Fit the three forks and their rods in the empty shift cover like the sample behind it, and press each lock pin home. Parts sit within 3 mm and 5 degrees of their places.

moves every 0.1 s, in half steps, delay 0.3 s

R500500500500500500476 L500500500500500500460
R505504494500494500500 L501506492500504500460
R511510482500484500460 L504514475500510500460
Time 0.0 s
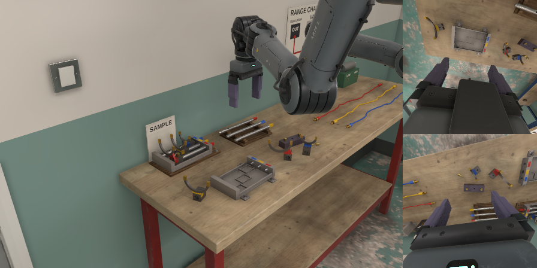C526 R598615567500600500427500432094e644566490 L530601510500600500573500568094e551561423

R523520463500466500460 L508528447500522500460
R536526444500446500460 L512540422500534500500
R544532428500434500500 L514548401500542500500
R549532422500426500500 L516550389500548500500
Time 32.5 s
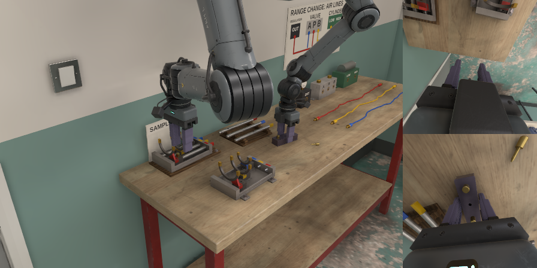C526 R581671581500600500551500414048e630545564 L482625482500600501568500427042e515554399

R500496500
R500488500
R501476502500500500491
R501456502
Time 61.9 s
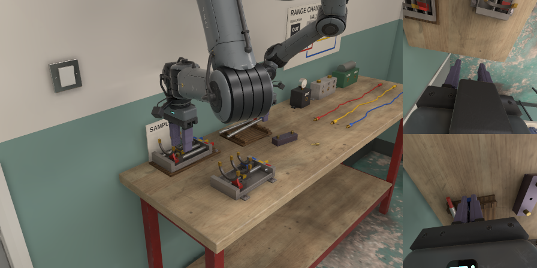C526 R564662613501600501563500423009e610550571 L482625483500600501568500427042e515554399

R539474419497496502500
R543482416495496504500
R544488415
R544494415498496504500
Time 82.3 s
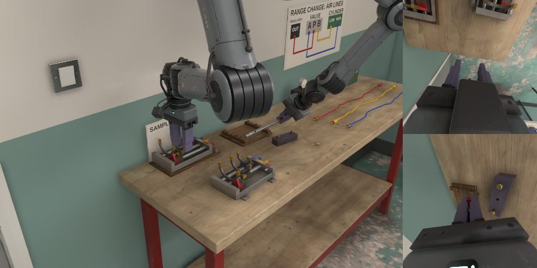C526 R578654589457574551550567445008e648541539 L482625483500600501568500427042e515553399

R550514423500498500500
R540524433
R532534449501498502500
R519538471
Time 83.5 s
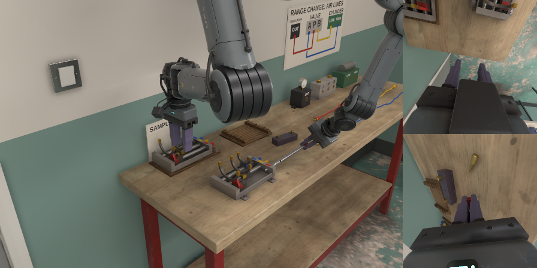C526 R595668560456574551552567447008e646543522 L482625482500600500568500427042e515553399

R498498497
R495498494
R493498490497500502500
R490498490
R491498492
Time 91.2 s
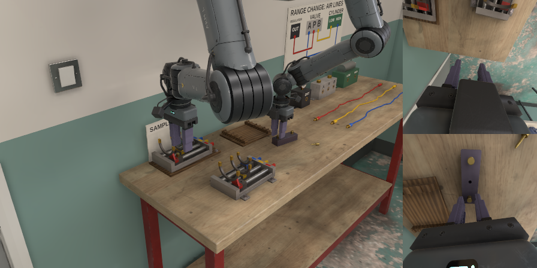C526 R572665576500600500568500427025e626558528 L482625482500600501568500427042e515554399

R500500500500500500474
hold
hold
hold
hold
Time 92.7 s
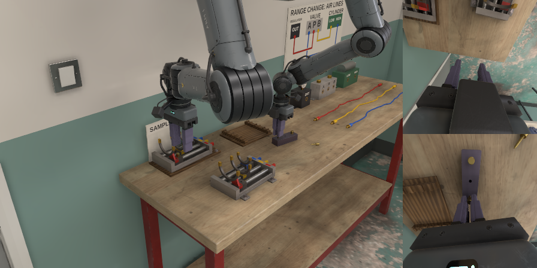C526 R572663576500600500569500427010e626558528 L482625482500600501568500427042e515554399

R441470417e501496464
R433478405e504496482
R432486404e504498502
R430494402e496504518
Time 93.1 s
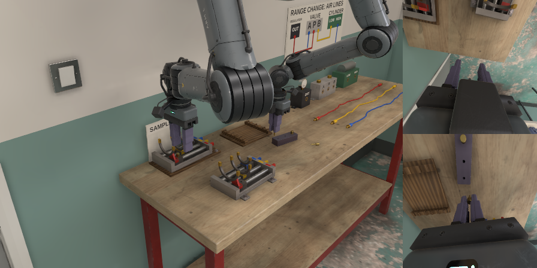C526 R565653565500600500568500427010e628557521 L482625483500600501568500427042e515554399

R430498402e485510526
R433504405e473516527
R441510417e463518525
R457520438e463516517
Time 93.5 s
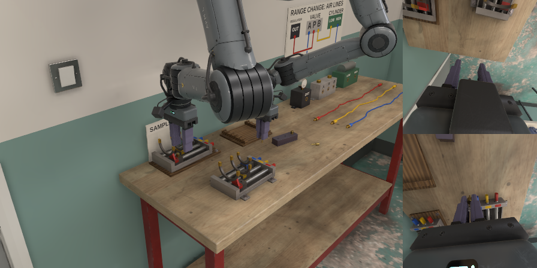C526 R549651543500600500568500427010e628557521 L482625483500600500568500427042e515554399

R473526460e469512508
R487522482e481508501
R495514494e490504497
R500508500
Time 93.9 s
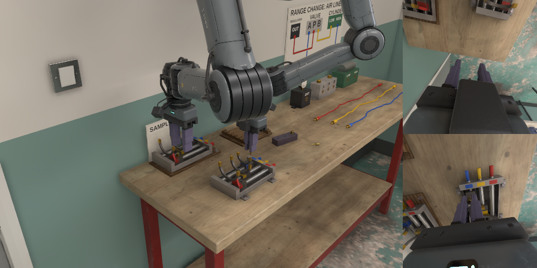C526 R538654527500600500568500427010e621560527 L482625482500600500568500427042e515554399

hold
hold
hold
R500502500
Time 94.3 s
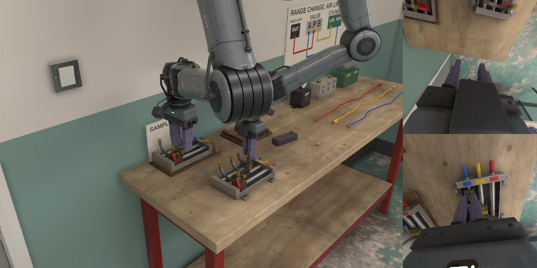C526 R537657525500600500568500427010e618561527 L482625482500600501568500427042e515553399

R500506500
R498510501
R500514503
R501512502
R500508500
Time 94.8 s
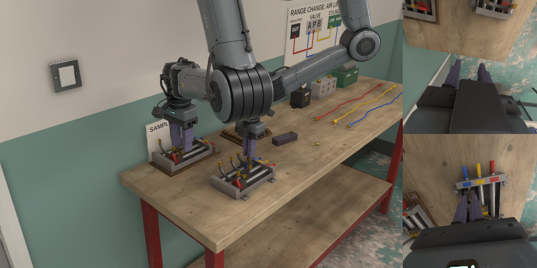C526 R537658526500600500568500427010e618562527 L482625482500600501568500427042e515553399

R500504500
hold
hold
R500504500
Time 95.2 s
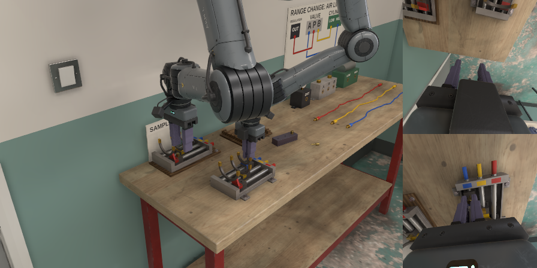C526 R537660526500600500568500427010e617562527 L482625482500600501568500427042e515553399

R500508500
R500514500
R500520500
R500522500
R500520500
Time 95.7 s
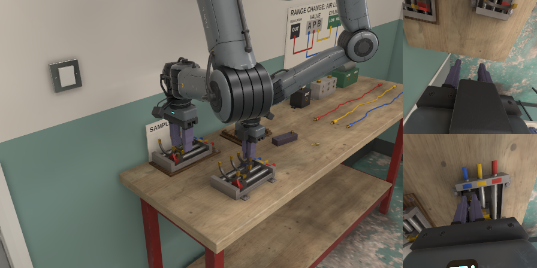C526 R537661526500600500568500427010e616562527 L482625483500600501568500427042e515553399

hold
hold
R500500500
R500498500
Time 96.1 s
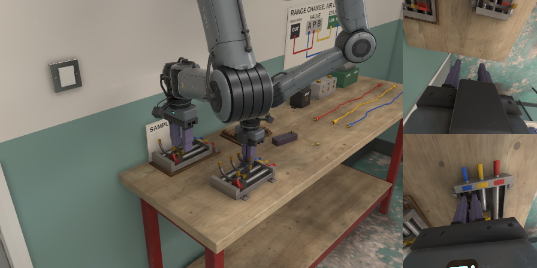C526 R537664526500600500568500427010e615563527 L482625483500600501568500427042e515553399

R500496500
hold
hold
R500500500
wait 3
R500498500500500500516
hold
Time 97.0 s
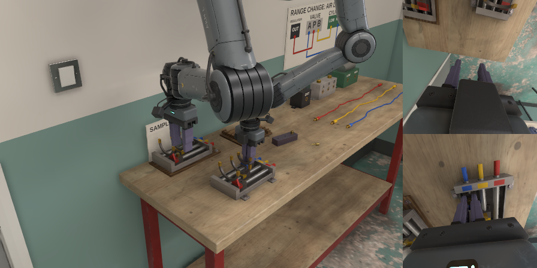C526 R537664526500600500568500427010e615563527 L482625482500600501568500427042e515553399

hold
hold
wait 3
R500492500
R503478500
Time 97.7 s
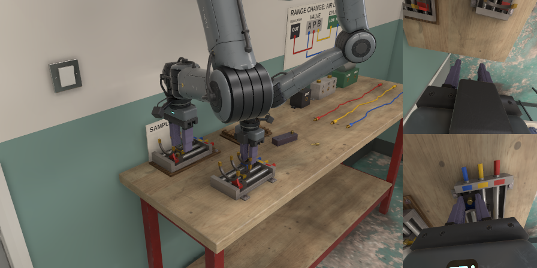C526 R537664526500600500568500427026e615563527 L482625483500600501568500427042e515553399

R509458508
R517444520
R535444541
R553452562
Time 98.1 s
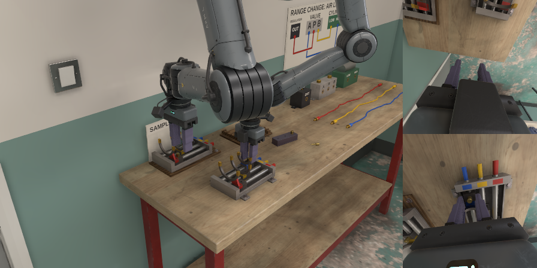C526 R537661526500600500568500427026e616562527 L482625482500600501568500427042e515553399

R568466579
R577480587
R580490592e519484451
R582496594e504494458
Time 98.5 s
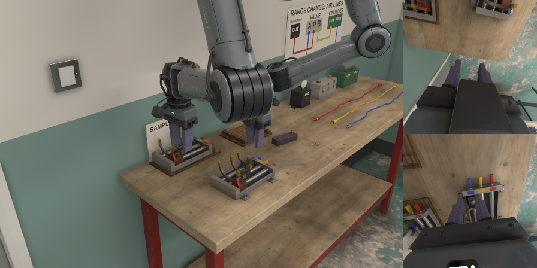C526 R544649535500600500568500427026e626558525 L482625482500600501568500427042e515553399

R580500592e495500476
R582504594e492504496
R582510594e493506518
R579516591e496506535
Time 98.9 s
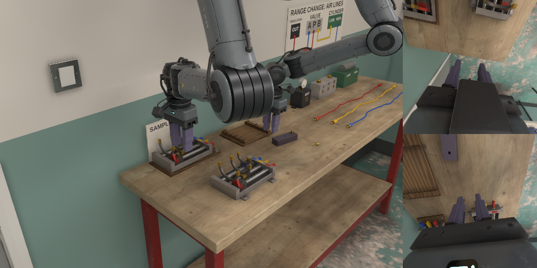C526 R562647555500600499569500427026e631554515 L482625482500600501568500427042e515554399

R569524581e503504545
R556534566e504502546
R536532543
R518526521
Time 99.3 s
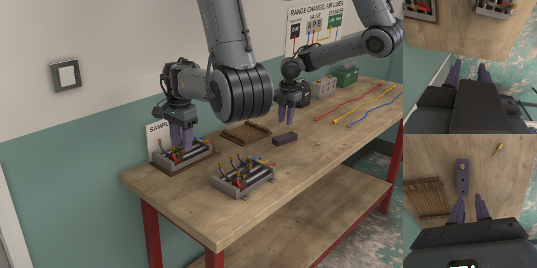C526 R580649575500600499568500427026e630555517 L482625482500600501568500427042e515553399

R506516508
hold
hold
R500508497
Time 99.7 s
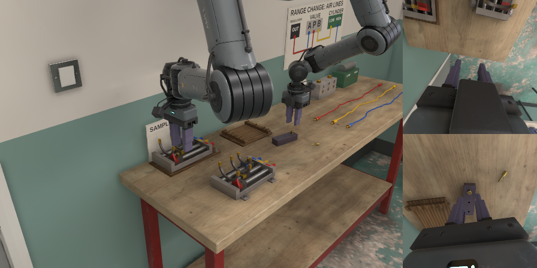C526 R589656585500600499568500427026e630556526 L482625483500600501568500427042e515554399

R500518497
R499526498
R497532500
R497532500
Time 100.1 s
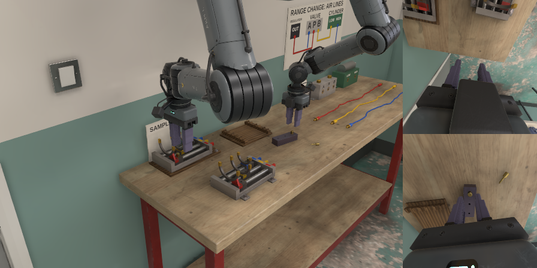C526 R589656586500600500568500427026e630556526 L482625482500600501568500427042e515554399

R499526498
R500518497
R500510500
hold
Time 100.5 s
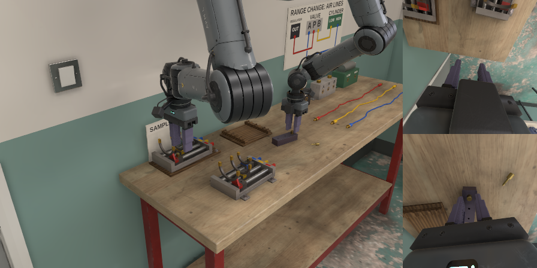C526 R588664585500600500568500427026e629556529 L482625482500600501568500427042e515554399

hold
R500500500500500500473
hold
hold
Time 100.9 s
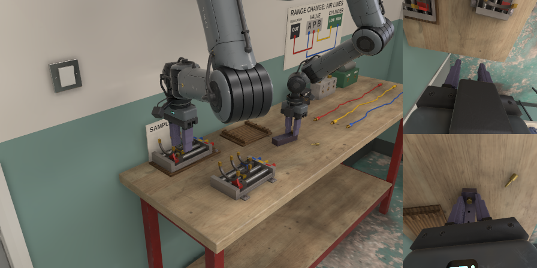C526 R588666585500600500568500427026e628557530 L482625483500600501568500427042e515554399

hold
hold
hold
hold
hold
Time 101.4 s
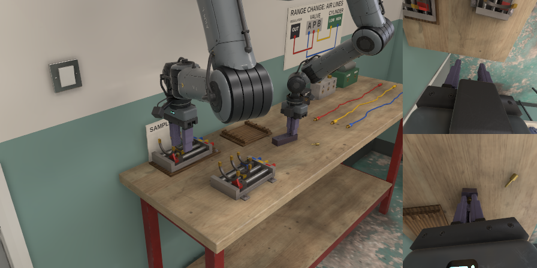C526 R588666585500600500568500427010e628557530 L482625482500600501568500427042e515554399

R500494500
R500486500
R499474498
R498462494
R489450481e508496467
R474442465e504498455
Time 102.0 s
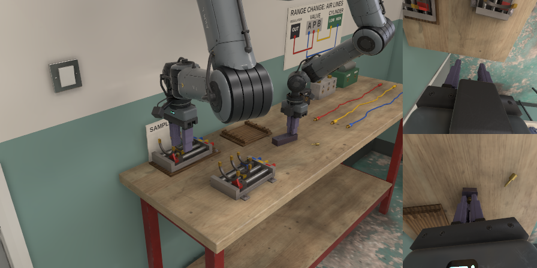C526 R588665585500600500568500427010e629556529 L482625482500600501568500427042e515554399

R456444440e501496447
R442450421e499494441
R430460408e502492446
R425472401e510488463
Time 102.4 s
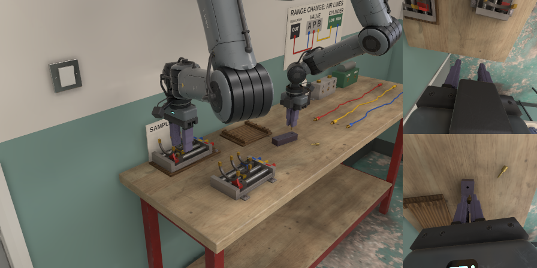C526 R585654581500600500568500427010e631555522 L482625483500600501568500427042e515554399

R424480400e518486487
R421484399500500500500e519490513
R422486398
R422488398
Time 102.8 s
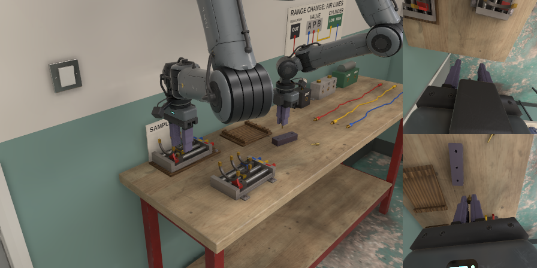C526 R573645564500600500568500427010e632553511 L482625482500600500568500427042e515554399

R424492400
R424496397
R427502397
R433512405
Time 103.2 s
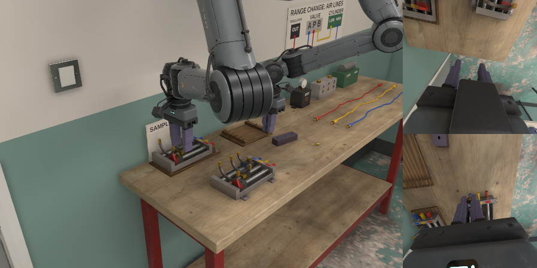C526 R554641539501600500568500427010e634553519 L482625482500600500568500427042e515554399

R445530426
R462548448
R481556471
R494554489
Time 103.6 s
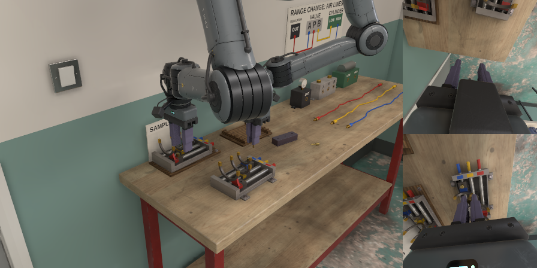C526 R539642520500600501568500427010e622560532 L482625482500600500568500427042e515554399

R500538497
R500520500
R500508500
hold
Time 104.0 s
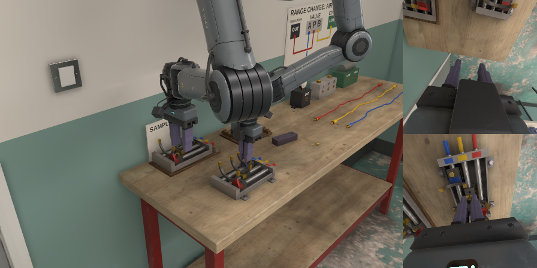C526 R532652510500600500568500427010e613563531 L482625482500600500568500427042e515554399

R500500500
hold
hold
R498502501
R498506501498500501500
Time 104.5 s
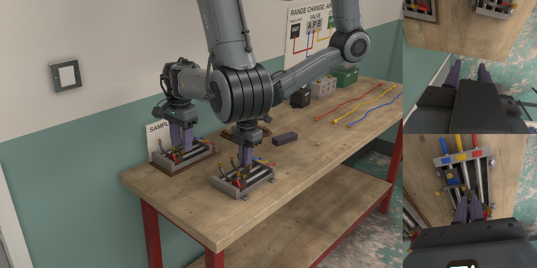C526 R532657510500600500568500427010e612564531 L482625482500600501568500427042e515554399

R497510500
R499512498
R500512500
R500508500
hold
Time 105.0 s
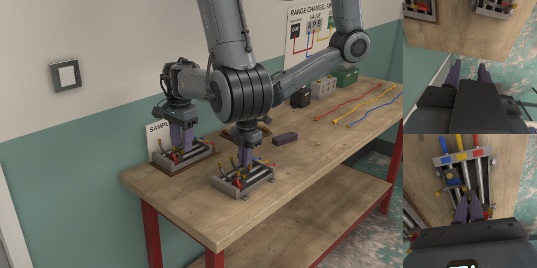C526 R532658510500600499569500427010e612564530 L482625483500600501568500427042e515554399

hold
hold
R500504500
R500510500
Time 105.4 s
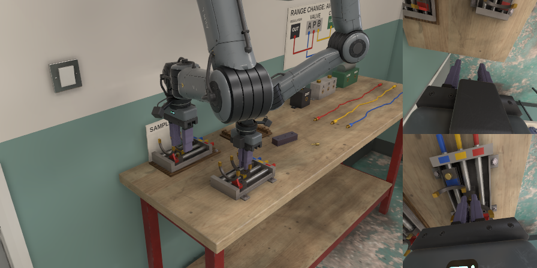C526 R532660510500600499568500427010e611564530 L482625482500600501568500427042e515554399

R500514500
R501518502
R501520502
R501518502
hold
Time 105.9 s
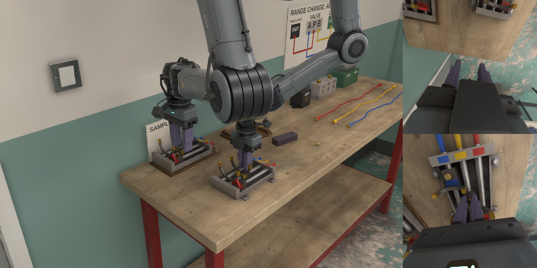C526 R532661510500600499568500427010e610564530 L482625483500600501568500427042e515554399

hold
R501502502
R501498502
hold
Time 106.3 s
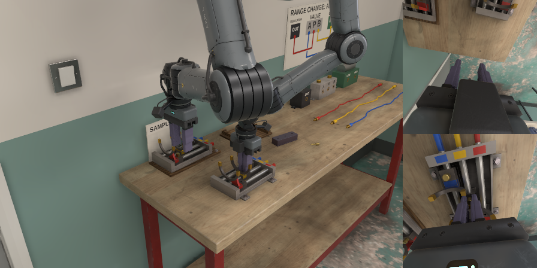C526 R532664510500600499568500427010e609564529 L482625482500600501568500427042e515554399

hold
R501498502500500500510
R501498502500500500507
hold
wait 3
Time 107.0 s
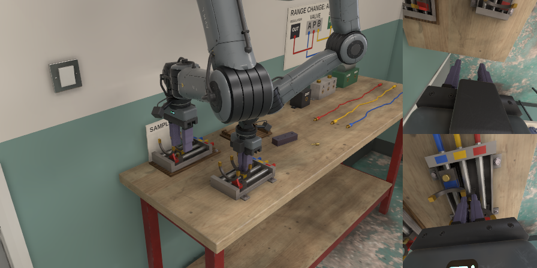C526 R532664510499600499568500427010e609564529 L482625482500600500568500427042e515554399

hold
R500496500
R500492500
R500488500502500499500
R500484500
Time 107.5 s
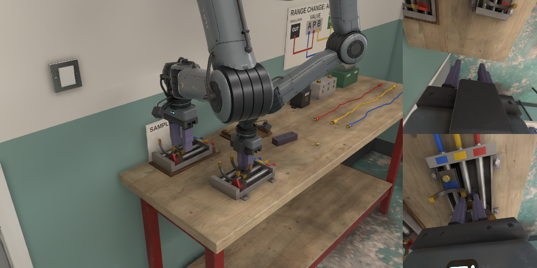C526 R532663510500600499568500427017e609564529 L482625482500600501568500427042e515554399

R501486502
R503490500
hold
hold
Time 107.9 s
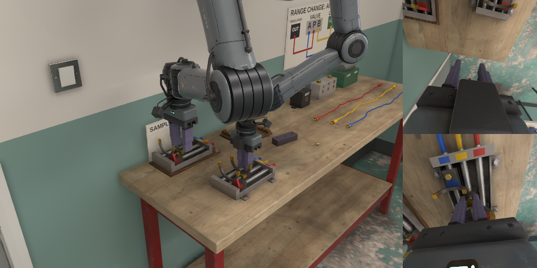C526 R532660511500600500568500427017e610564530 L482625483500600501568500427042e515554399

R499500498500500500482
hold
hold
hold
hold
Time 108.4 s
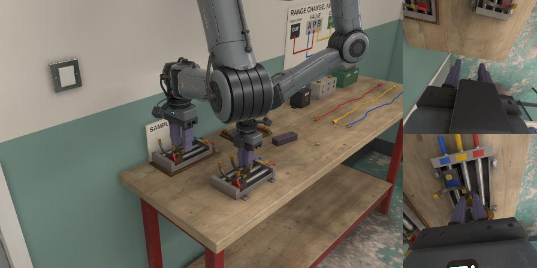C526 R532659510500600500568500427017e611564530 L482625483500600501568500427042e515554399

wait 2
R500502500
R500506500
R500512500
R500514500
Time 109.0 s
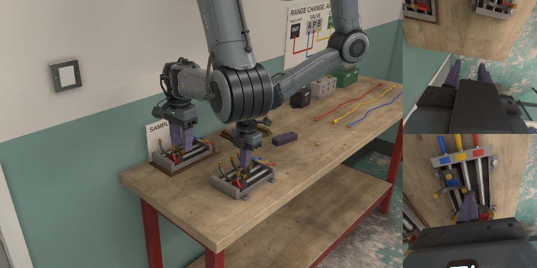C526 R532659510500600500568500427000e611564530 L482625482500600501568500427042e515554399

R501514502
R501514502
R501508502
R501502502
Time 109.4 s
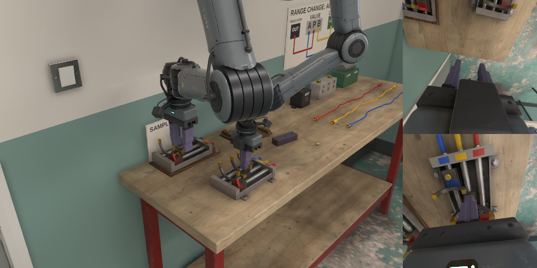C526 R532661510500600500568500427000e610564530 L482625483500600501568500427042e515553399

R501498502
R500492500
hold
R500498500
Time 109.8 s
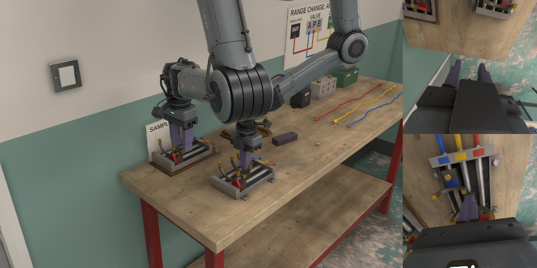C526 R532661510500600500569500427000e610564530 L482625482500600501568500427042e515554399

hold
hold
R500500500500500500526
hold
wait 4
